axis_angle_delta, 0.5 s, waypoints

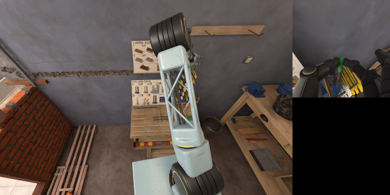R 898 -357 543, 69 -54 -48, -59 -80 5, 3, tips 0 -14 175, 30 94 176, 0 12 177, -30 94 176. Base. Camera 19 190 1078, 67 -11 -74, -16 -99 0

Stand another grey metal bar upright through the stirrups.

position: 0.8 -0.5 -4.3; rotation: 0.26 0.32 0.91 4.9; gripper: 0.0; thumb: 0.0 3.0 -1.7; index: 0.0 0.1 -0.1; middle: 0.0 -4.6 -3.2; ring: 0.0 0.1 -0.1
base: 0.0 0.0 0.0
